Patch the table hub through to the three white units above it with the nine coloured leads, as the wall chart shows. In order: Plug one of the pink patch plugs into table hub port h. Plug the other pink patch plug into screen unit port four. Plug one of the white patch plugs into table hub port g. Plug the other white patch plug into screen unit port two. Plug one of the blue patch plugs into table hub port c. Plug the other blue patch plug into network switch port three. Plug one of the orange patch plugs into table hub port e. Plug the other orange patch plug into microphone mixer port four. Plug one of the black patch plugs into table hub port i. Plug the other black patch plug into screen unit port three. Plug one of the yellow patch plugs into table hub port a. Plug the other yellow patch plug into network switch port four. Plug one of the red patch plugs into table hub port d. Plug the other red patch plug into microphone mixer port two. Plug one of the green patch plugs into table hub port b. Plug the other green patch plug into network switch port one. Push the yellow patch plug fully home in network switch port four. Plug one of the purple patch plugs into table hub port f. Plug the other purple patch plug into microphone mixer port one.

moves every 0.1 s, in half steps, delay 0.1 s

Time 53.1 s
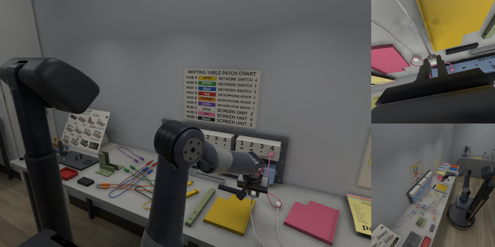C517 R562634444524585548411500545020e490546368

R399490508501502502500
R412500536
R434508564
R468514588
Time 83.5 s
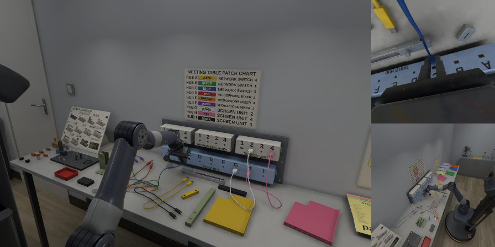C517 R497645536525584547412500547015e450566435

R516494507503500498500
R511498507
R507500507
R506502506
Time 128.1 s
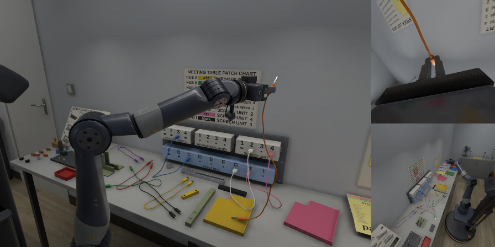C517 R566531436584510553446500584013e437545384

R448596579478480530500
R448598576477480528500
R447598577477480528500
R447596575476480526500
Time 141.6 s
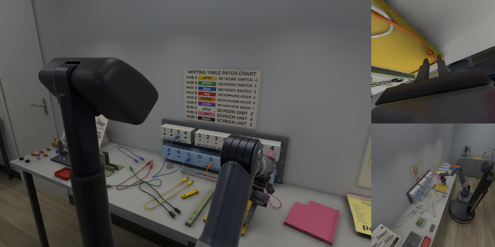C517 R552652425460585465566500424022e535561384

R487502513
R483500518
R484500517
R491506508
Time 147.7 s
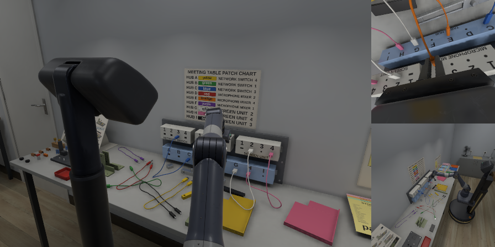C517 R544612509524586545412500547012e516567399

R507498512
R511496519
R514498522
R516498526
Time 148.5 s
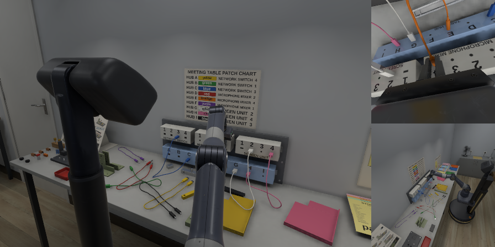C517 R547612515523588542412501547012e519579410

hold
hold
hold
hold
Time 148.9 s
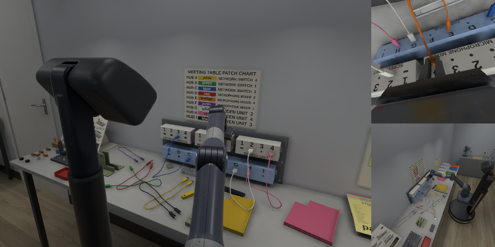C517 R547612515523588542412501547012e519579410

hold
R505498509
R500498500
R499498498
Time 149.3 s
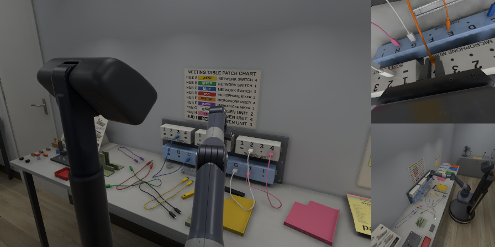C517 R547612515524587544412500547012e518576408

hold
hold
R502498499
R503498501500500500516
hold
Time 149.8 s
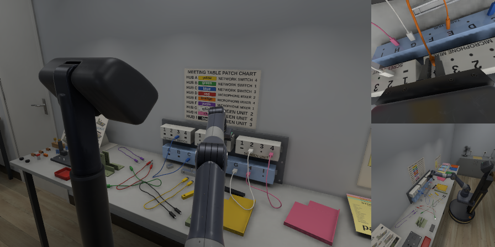C517 R547612515524587544412500547012e518575407

hold
hold
R500494496
R492476484
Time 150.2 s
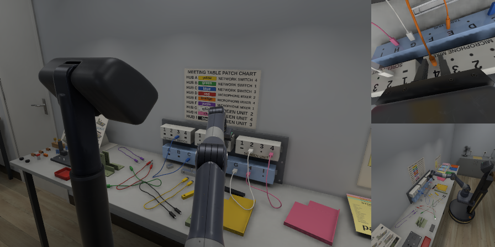C517 R547612515524587544412500547028e518576407

R482462467501506502500
R468474447503520501500
R454496432502532499500
R444512419500542500500
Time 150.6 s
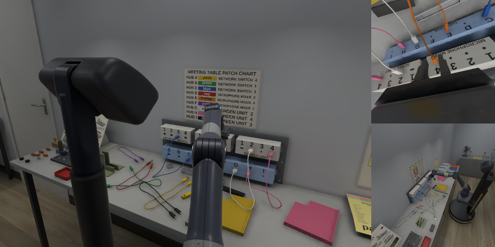C517 R542608507528586542417500556028e515569401

R442520416500548500500
R443522418500550500500
R442522420500550500500
R444522424499552503500
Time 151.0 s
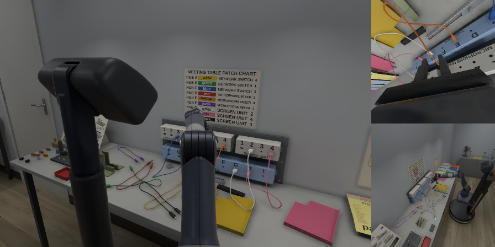C517 R528613488543586528445500584028e504557387

R446522427499552503500
R448522431500552500500
R448524433500552500500
R448522438500552500500
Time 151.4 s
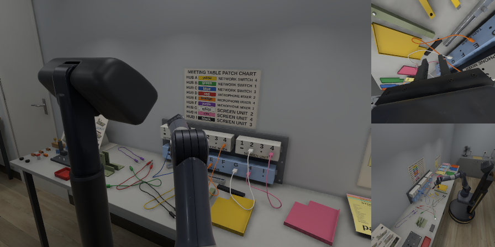C517 R516618473551585510482499598028e499556384

R451522439500552500500
R449524440498550501500
R450526441499550503500
R449530442500552500500
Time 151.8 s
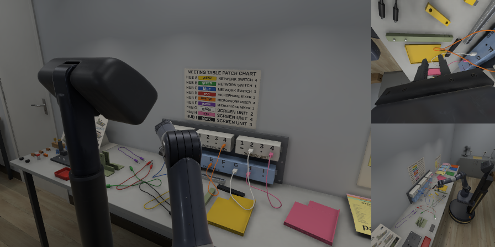C517 R504623460551585490520500598028e494557385

R450534444500552500500
R451540446498552501500
R452544447498552501500
R451552450500550500500
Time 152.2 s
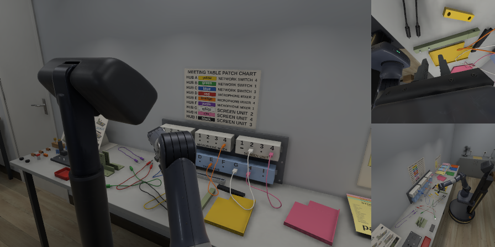C517 R493632449544585470556500583028e491559388

R454556455500546500500
R464552468501538502500
R477544477501530502500
R489526486
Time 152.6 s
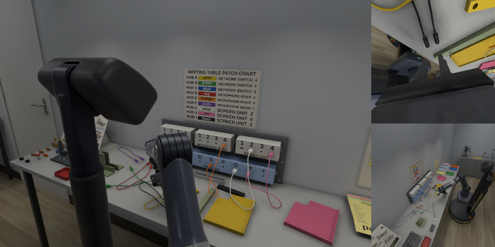C517 R485642442535585460576499565028e489561390

R497508495
hold
R502498499500502500500
hold
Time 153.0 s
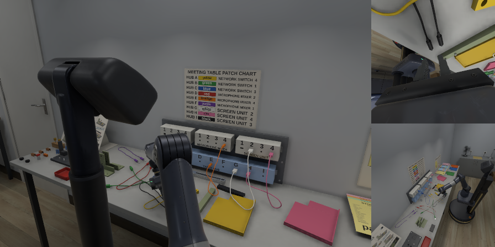C517 R484644441533585459579499562028e489562391

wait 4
R502500499
hold
hold
hold
R499522498498498501496
R498546497
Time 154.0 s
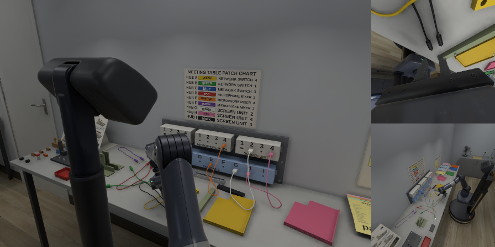C517 R484645441533585458579499561028e489562392

R498552497
R499542498
R500532500
R502522499
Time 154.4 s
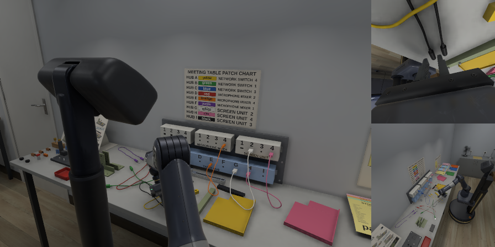C517 R484655441533584458579500562024e488565395

R501512497
hold
hold
R502500499501500502476
hold
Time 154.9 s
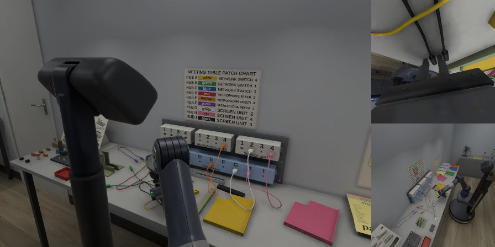C517 R484657441533584458579500562024e487566395

hold
hold
hold
hold
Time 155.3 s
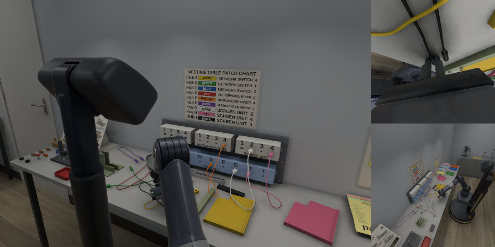C517 R484658441532585458579500562013e488565395

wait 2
R511478491500498500500
R526456484500496500500
R545446475500492500500
R562448467500486500500
R571450464502482499500
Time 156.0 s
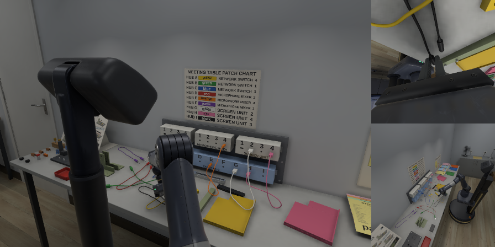C517 R489650438534585459576501564013e491561390

R575450466502478499500
R578452471499472498500
R583452471499466498500
R584450472499464498500
